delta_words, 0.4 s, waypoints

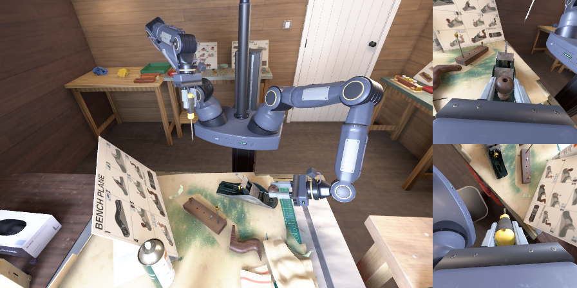R -125 351 756, -2 97 -26, -63 -21 -74, 32. L 188 598 504, -89 33 32, 34 0 94, 38. Base. Camera 670, -3 59 80, 100 5 0

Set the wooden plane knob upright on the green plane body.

R right 0 tipaway 0 close 32 L down 13 away 1 tipleft 2 close 5 B500500501
